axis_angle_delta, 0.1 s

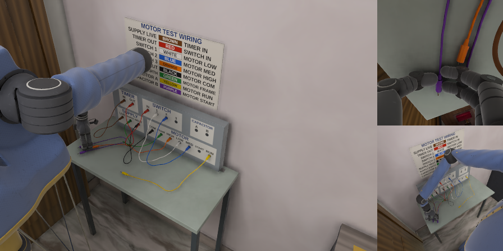R 566 174 3, -13 -1 -99, -58 -81 9, 5, tips 0 -16 158, 15 10 160, -15 14 161. Camera -417 -861 1178, 73 30 -61, 40 -91 3

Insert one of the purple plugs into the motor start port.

position: 0.0 0.0 -0.1; rotation: -0.94 0.28 -0.18 0.1; gripper: 0.1; thumb: 0.0 0.3 -0.1; index: 0.0 -0.1 -0.1; middle: 0.0 -0.4 -0.2
